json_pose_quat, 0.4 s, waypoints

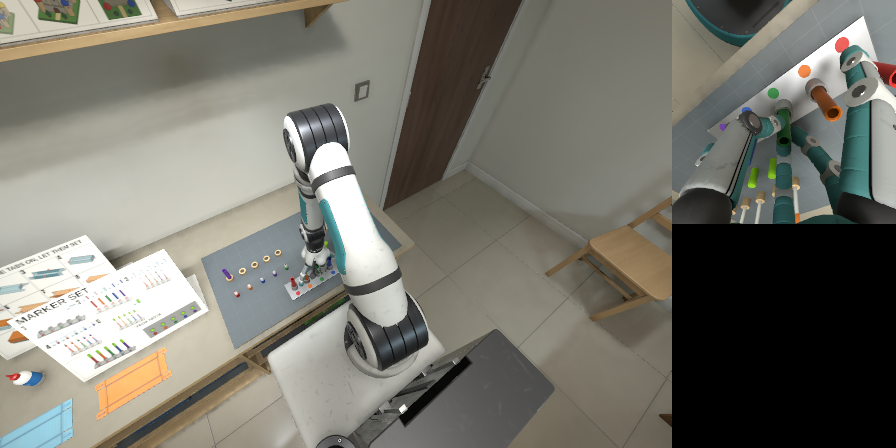R 440 -51 88, 0 0 -100, 100 1 0, 10, tips 0 -12 146, 90 -29 145, 8 11 146, -8 11 146, -89 -29 145. Base. Camera 5 146 1000, 50 -33 -80, -55 -84 0
{"arm": {"position": [0.440, -0.051, 0.088], "rotation": [0.001, -0.705, -0.709, 0.001], "gripper": 0.010, "thumb": [0.000, -0.012, 0.146], "index": [0.090, -0.029, 0.145], "middle": [0.008, 0.011, 0.146], "ring": [-0.008, 0.011, 0.146], "little": [-0.089, -0.029, 0.145]}, "base": [0.000, 0.000, 0.000]}

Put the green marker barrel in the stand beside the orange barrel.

{"arm": {"position": [0.440, -0.051, 0.087], "gripper": 0.011, "thumb": [0.000, -0.013, 0.146], "index": [0.090, -0.029, 0.144], "middle": [0.008, 0.012, 0.146], "ring": [-0.009, 0.011, 0.145]}}
